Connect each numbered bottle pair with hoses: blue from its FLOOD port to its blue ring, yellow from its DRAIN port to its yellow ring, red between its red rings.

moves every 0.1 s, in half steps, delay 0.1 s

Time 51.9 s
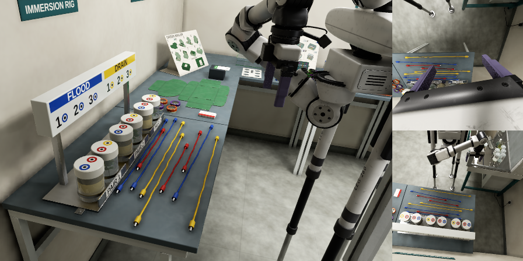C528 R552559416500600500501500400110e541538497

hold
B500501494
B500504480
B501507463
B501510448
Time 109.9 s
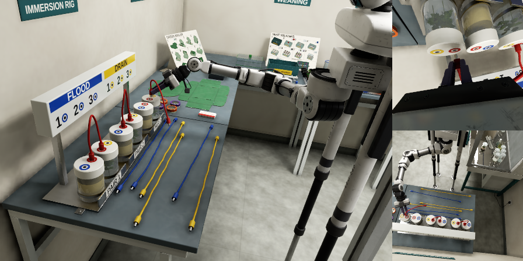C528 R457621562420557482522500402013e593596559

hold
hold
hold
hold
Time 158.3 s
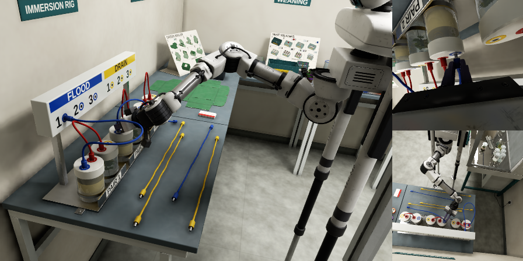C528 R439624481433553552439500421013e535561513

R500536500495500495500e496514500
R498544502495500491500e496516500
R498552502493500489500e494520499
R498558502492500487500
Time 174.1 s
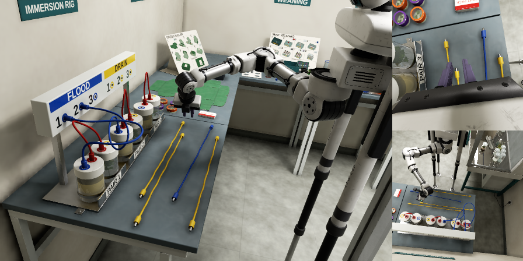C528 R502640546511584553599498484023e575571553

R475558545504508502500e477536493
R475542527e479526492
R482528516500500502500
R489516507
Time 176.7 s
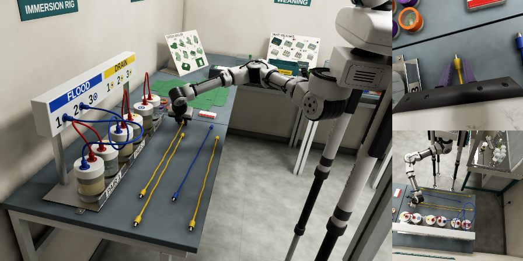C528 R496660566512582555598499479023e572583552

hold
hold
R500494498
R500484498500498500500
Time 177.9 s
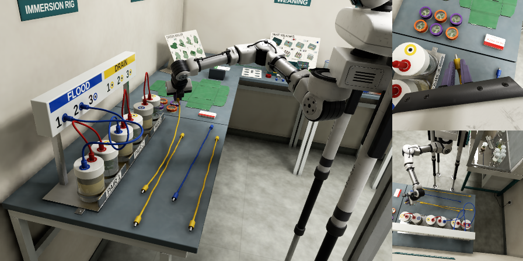C528 R487624565494578562594484529013e575562551

R448368490519434476500e507478495
R438378489521436475500e493490493
R422400485525436475500e474498487
R407428483529436474500e459498479
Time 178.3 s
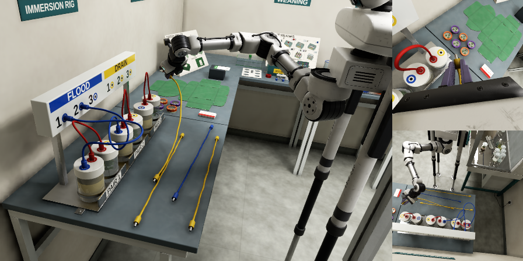C528 R475597563477572565567463565013e576554549

R399466483529442476500e453502473
R400500489528448479500e448508472
R411526496524456483500e453520477
R428542500519468488500e462524482
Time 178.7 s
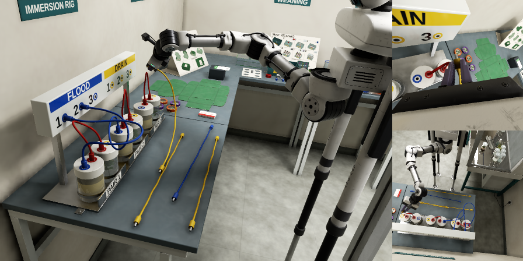C528 R454591560461564566529441575013e566555544

R450542504513480492500
R470534503507490495500
R486522504
hold
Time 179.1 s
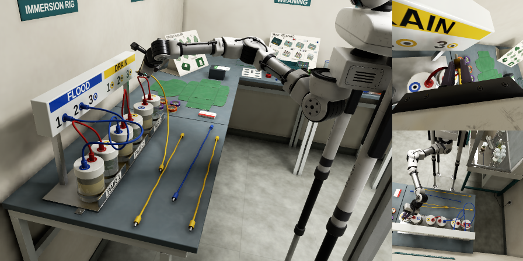C528 R445598560456561566517433573013e559559540

hold
R500502500
hold
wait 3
R494502503500498498500
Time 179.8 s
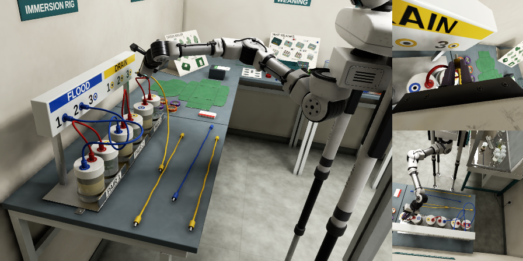C528 R444599560456561566517433573013e559560540

R488502503500496498500
R484502502500496498500
R482500504500496498500
R482500504
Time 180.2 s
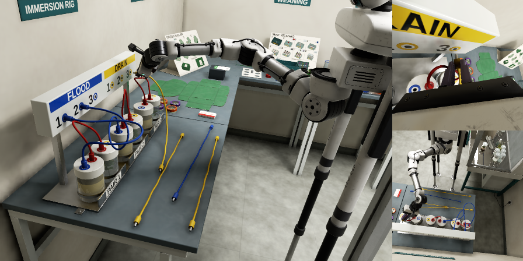C528 R442599561455562565514433573013e557560539

R484500504
R484500502
R482500504500500502500
R480502504500498502500
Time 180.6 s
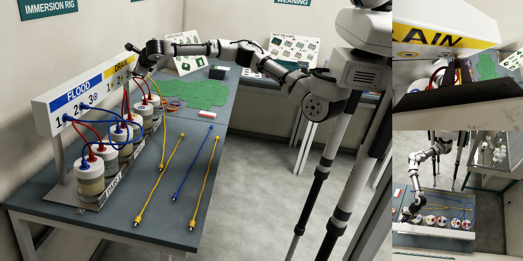C528 R438599562455562564513433573014e555561538

R474500503500496504500
R470502503501494508500
R466502502503492510500
R464502502503492510500
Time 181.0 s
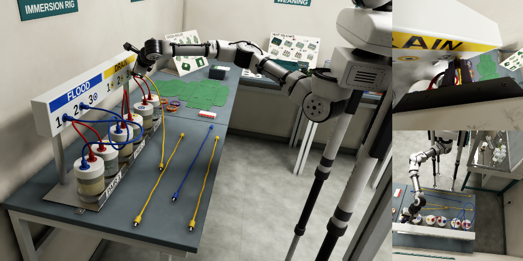C528 R437599562454562564514434574013e553563536

R460502503503492510500
hold
R470502501501492508500
R478502501501494506500
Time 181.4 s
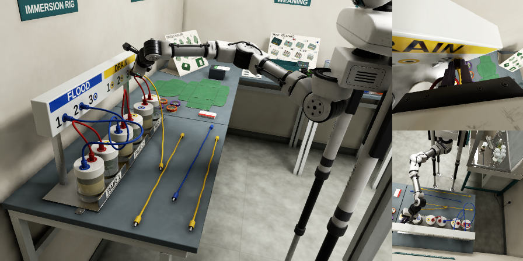C528 R436599562454561564514433573014e552563536

R488502499500496504500
R496500500500498500500
R502500500500500498500
R502500500
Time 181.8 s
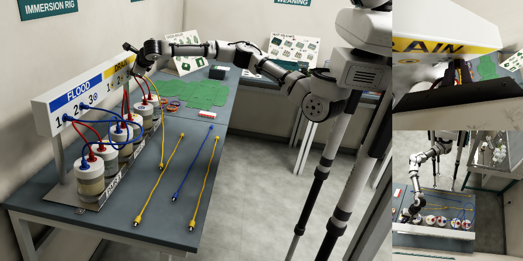C528 R436599562454562564513433573013e553563536

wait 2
R502500500500500500510
R502500500500500500509
hold
R502500498
R505494493
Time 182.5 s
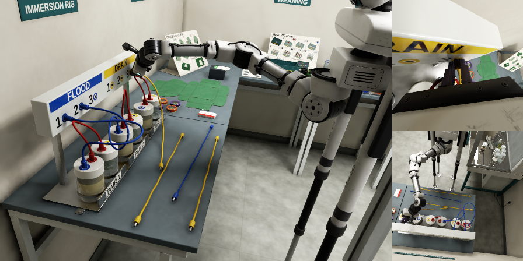C528 R436599562454562564514433573019e553563536

R511488487498500500500
R522478481493504505500
R536472478485512512500e530476517
R552466476472522519500e543474525
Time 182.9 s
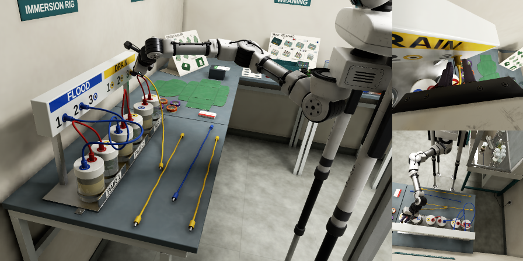C528 R439597560454562563515435575022e555561538

R566462478461532527500
R579464485447544532500
R585470488438554537500
R587478486432560538500e567512543
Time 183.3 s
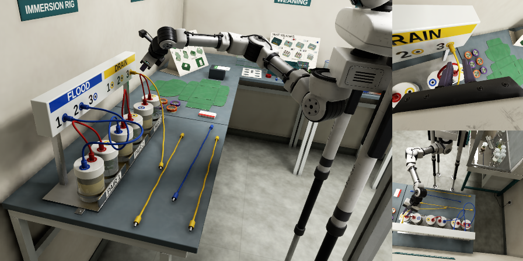C528 R452589555455570556542462582022e565557544

R588488478431564534500e565518539
R587498470431568530500e558524534
R584508460433570526500e552534530
R583516452432572522500e547540527
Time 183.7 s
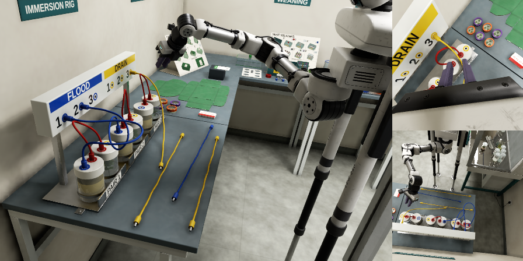C528 R470586550457581539579514559022e579561553

R582520446434574518500e547542525
R582522444435576512500e545542521
R582524444434576508500e544548519
R582524444436578503500e542546515
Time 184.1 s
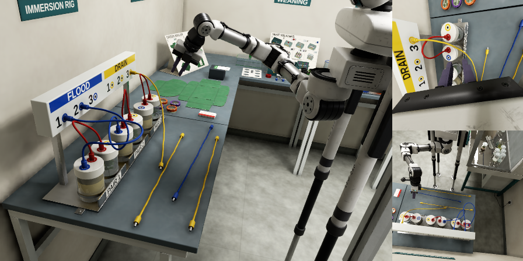C528 R487590540461590521591541499022e590569558

R580524444437578497500e542546513
R572528441439580493500e537540510
R558532443438580489500e531538506
R538542443440580483500
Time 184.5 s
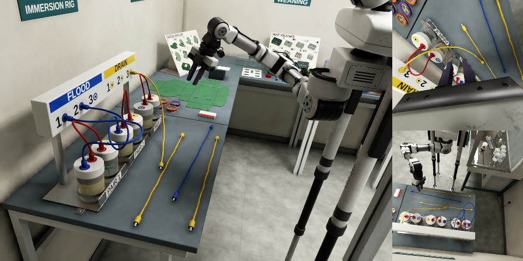C528 R504595528466594500571526435022e599578561

R516550444443580478500
R494562444447580474500e481544496
R477568444448580470500e475538495
R467572445450580466500e469542492
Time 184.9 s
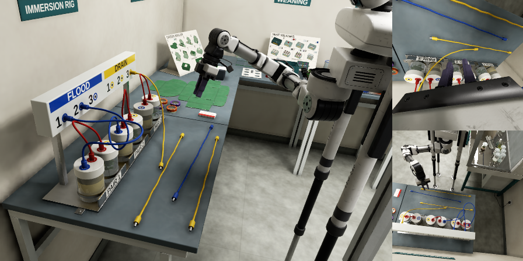C528 R508605516473594480522486404022e599587561

R464572446451578461500e462544488
R464574446455578457500e462542486
R464574446456576453500e462542484
R464570446458574449500e462542482
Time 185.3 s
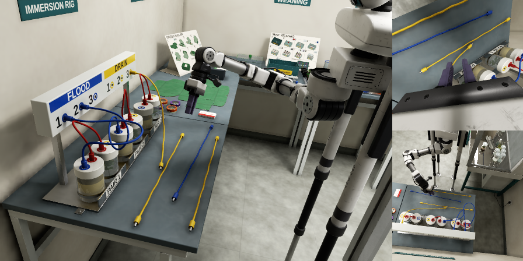C528 R501620505482590460460456419022e592596559

R464570448461572444500e459540481
R464570450465566444500e461540478
R462572452470560447500e459540475
R459570456475548455500e459538473
